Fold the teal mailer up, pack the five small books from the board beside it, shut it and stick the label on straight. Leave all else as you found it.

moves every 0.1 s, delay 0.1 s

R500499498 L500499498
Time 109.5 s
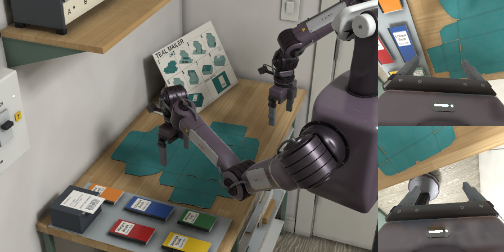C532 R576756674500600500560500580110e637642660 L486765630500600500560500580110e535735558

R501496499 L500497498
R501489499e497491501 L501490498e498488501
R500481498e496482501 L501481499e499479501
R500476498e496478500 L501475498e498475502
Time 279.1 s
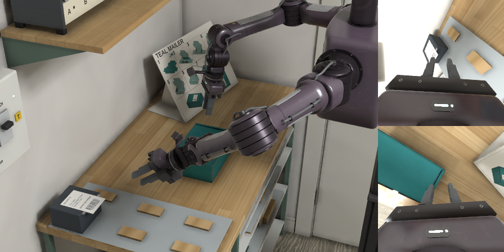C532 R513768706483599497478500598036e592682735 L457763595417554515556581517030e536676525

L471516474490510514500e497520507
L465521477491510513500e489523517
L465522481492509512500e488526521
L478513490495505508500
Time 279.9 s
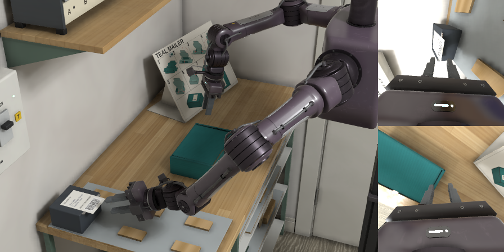C532 R513768706483599497478500598036e592682736 L438774580409534523533594492030e534689530

hold
R501500501 L500500502
L501500504
hold
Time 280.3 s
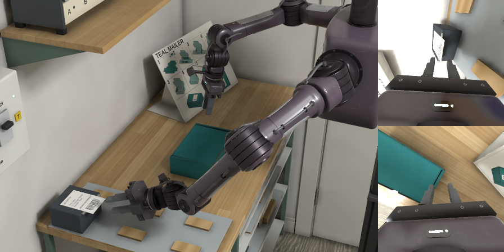C532 R513768706483599497478500598036e592682735 L438774580409534523533594492030e534689530

R503499501 L502498502
hold
hold
L484504507500501500500
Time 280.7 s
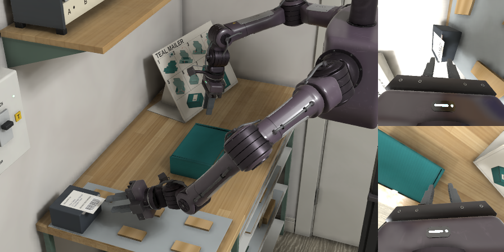C532 R513768707483599497478500598036e592682736 L438774581409534523533594492030e534689530

L469508514
L473507513
L486504507
R502499500 L496500502
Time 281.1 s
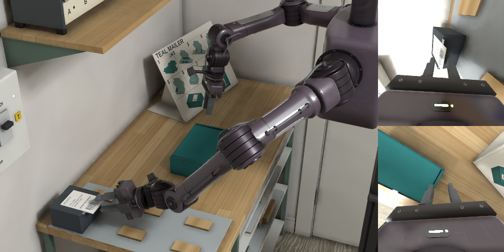C532 R513768707483599497478500598036e592682736 L428777585409534524533594492030e530694538

hold
hold
L501498501500500500470
hold
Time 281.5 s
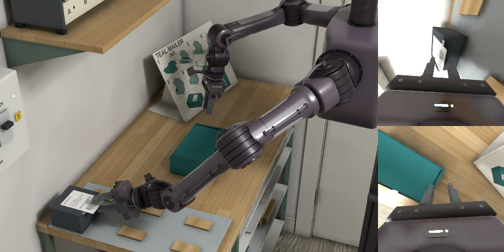C532 R513768707483599497478500598036e592682736 L427777585409534524533594492030e530694539

hold
hold
hold
hold
